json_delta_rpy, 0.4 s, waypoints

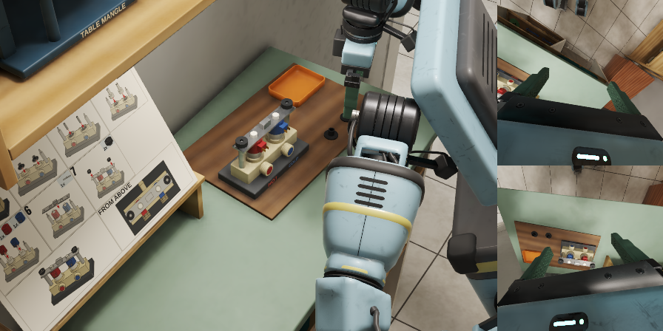R 402 -158 295, 0 0 -100, 0 100 0, 110. L 331 156 300, 0 0 -100, 0 100 0, 110. Base. Camera 321 846 1110, 19 -68 -71, -97 -26 -1

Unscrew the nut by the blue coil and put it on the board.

{"right": {"position": {"x": 40.0, "y": -34.4, "z": -33.2}, "rotation": {"roll": 0.0, "pitch": 0.0, "yaw": -9.4}, "grip": 0.64}, "left": {"position": {"x": -0.5, "y": -0.7, "z": 0.2}}, "base": {"forward": 0.3, "left": 0.1, "turn_left": -0.1}}
